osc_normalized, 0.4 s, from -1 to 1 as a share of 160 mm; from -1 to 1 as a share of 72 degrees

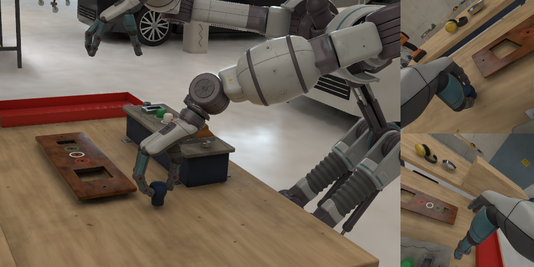R 822 -16 290, 0 0 -100, 100 0 0, 119, tips 21 -14 152, 30 130 154, 6 130 155. L 798 486 58, 0 1 -100, -98 -19 0, 37, tips 21 -28 153, 30 -87 155, 5 -84 155. Base. Camera 1107 1713 606, -30 -90 -31, -95 30 6

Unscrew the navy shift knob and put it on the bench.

[0.000, 0.000, 0.000, 0.000, 0.000, 0.000, -1.00, 0.000, 0.000, 0.000, 0.000, 0.000, 0.000, 0.000, 0.000, 0.000, 0.005, 0.001, -0.058, -0.003, 0.000, -0.003, 0.64, 0.000, 0.000, 0.000, 0.000, 0.000, 0.000, 0.000, 0.000, 0.000, 0.000, 0.000, 0.000]
